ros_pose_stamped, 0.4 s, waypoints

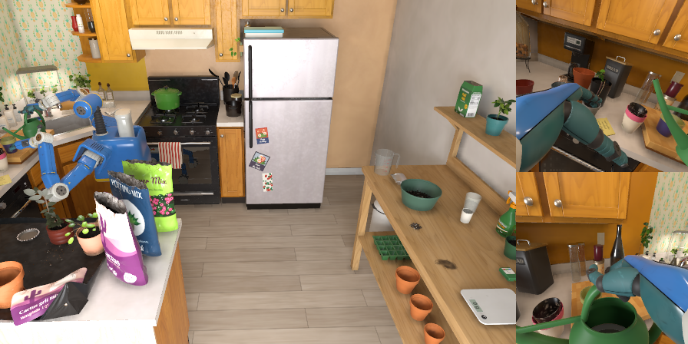R 536 -81 308, 58 40 -71, 71 -68 19, 0, tips 55 68 100, 20 43 79, 5 42 51. L 456 229 236, 44 -73 -53, -87 -48 -6, 96, tips 15 12 123, 21 -106 124, 4 -106 125. Base. Camera -635 2400 1150, -14 -87 -48, -99 15 0
right_pose: {position: {x: 0.5358, y: -0.0805, z: 0.3084}, orientation: {x: -0.836, y: -0.394, z: -0.376, w: 0.065}}
right_gripper: {position: 0.0000}
right_thumb: {thumb_x: 0.0546, thumb_y: 0.0681, thumb_z: 0.1003}
right_index: {index_x: 0.0204, index_y: 0.0427, index_z: 0.0786}
right_middle: {middle_x: 0.0045, middle_y: 0.0416, middle_z: 0.0510}
left_pose: {position: {x: 0.4559, y: 0.2288, z: 0.2356}, orientation: {x: 0.745, y: -0.457, z: 0.431, w: 0.225}}
left_gripper: {position: 0.0960}
left_thumb: {thumb_x: 0.0151, thumb_y: 0.0119, thumb_z: 0.1231}
left_index: {index_x: 0.0212, index_y: -0.1056, index_z: 0.1243}
left_middle: {middle_x: 0.0041, middle_y: -0.1062, middle_z: 0.1253}
base: {forward: 0.0000, left: 0.0000, turn_left: 0.000}

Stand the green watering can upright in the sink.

right_pose: {position: {x: 0.5343, y: -0.0805, z: 0.3093}, orientation: {x: -0.837, y: -0.394, z: -0.374, w: 0.064}}
right_thumb: {thumb_x: 0.0407, thumb_y: 0.0788, thumb_z: 0.0964}
right_index: {index_x: 0.0217, index_y: 0.0405, index_z: 0.0687}
right_middle: {middle_x: 0.0055, middle_y: 0.0440, middle_z: 0.0498}
left_pose: {position: {x: 0.4549, y: 0.2293, z: 0.2359}, orientation: {x: 0.744, y: -0.457, z: 0.432, w: 0.224}}
base: {forward: 0.0218, left: -0.0438, turn_left: -0.229}
